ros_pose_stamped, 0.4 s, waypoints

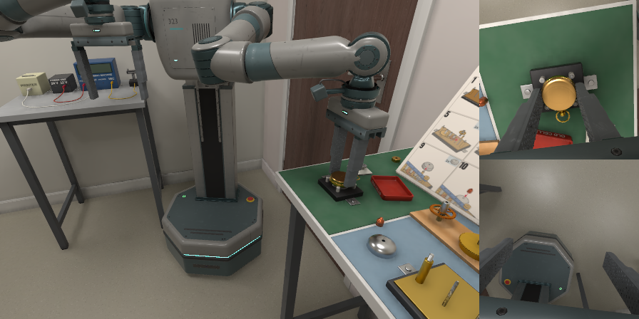R 512 -102 191, 0 0 -100, 0 -100 0, 128. L 630 460 43, 0 -1 -100, -93 -38 1, 47. Camera 1161 285 375, -87 -10 -49, -10 99 -2
right_pose: {position: {x: 0.5122, y: -0.1024, z: 0.1915}, orientation: {x: -1.000, y: 0.000, z: 0.001, w: 0.000}}
right_gripper: {position: 0.1280}
left_pose: {position: {x: 0.6296, y: 0.4598, z: 0.0427}, orientation: {x: 0.830, y: -0.558, z: 0.001, w: 0.004}}
left_gripper: {position: 0.0470}

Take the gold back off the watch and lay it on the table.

right_pose: {position: {x: 0.5122, y: -0.1026, z: 0.1914}, orientation: {x: -1.000, y: 0.001, z: 0.001, w: 0.001}}
left_pose: {position: {x: 0.6326, y: 0.4609, z: 0.0492}, orientation: {x: 0.830, y: -0.558, z: -0.008, w: 0.013}}
left_gripper: {position: 0.0371}
